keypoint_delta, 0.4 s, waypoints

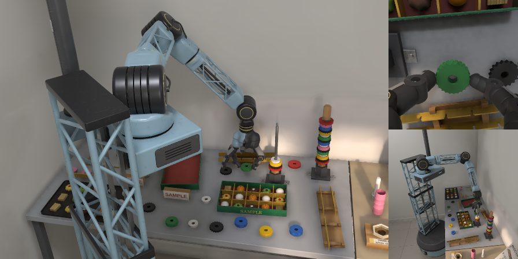R 160 1184 1660, 0 100 0, -95 0 30, 44, tips 0 -35 176, 30 95 176, 0 32 178, -30 95 176. Base. Camera 2009, -3 51 86, 100 6 0

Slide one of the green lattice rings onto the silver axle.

R513359514483499494518500502t500507498i500500500m500488497r500499500
